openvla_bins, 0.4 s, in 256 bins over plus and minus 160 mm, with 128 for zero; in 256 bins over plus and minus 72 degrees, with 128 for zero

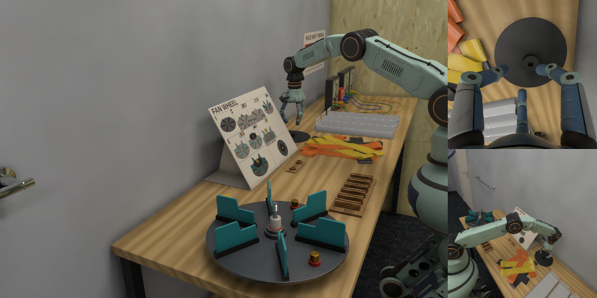R 323 -132 1630, 6 94 33, -23 -31 92, 54, tips 0 -35 147, 30 17 147, -30 17 147. Base. Camera 529, -6 -94 -34

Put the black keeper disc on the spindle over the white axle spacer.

125 148 144 128 128 128 97 128 128 128 128 128 128 128 128 128 128 128 128
